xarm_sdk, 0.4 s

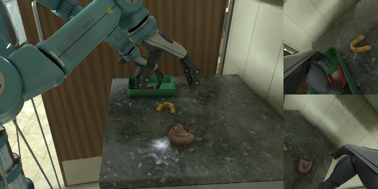R 559 -96 209, 0 0 -100, 100 0 0, 96, tips 15 -12 123, 21 106 124, 4 106 125. L 537 235 37, 1 0 -100, -99 -13 -1, 60, tips 15 -9 124, 21 -84 126, 4 -84 125. Camera 473 -595 461, 4 87 -49, 100 -5 -1
right.set_servo_cartesian([559.0, -96.4, 208.6, -180.0, 0.0, 90.1])
right.set_gripper_position(850)
right.move_thumb(15.0, -12.0, 123.1)
right.move_index(21.2, 105.6, 124.3)
right.move_middle(4.0, 106.3, 125.3)
left.set_servo_cartesian([537.4, 235.0, 36.7, -179.7, 0.2, -82.2])
left.set_gripper_position(535)
left.move_thumb(15.5, -8.9, 124.5)
left.move_index(21.3, -84.5, 125.6)
left.move_middle(3.7, -84.2, 125.4)

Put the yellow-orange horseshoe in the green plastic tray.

right.set_servo_cartesian([558.9, -96.4, 208.7, -180.0, 0.0, 90.1])
left.set_servo_cartesian([546.5, 203.7, 78.7, -180.0, 0.1, -92.6])
left.set_gripper_position(536)
left.move_thumb(15.5, -8.5, 124.5)
left.move_index(21.2, -84.7, 125.6)
left.move_middle(3.7, -84.4, 125.4)
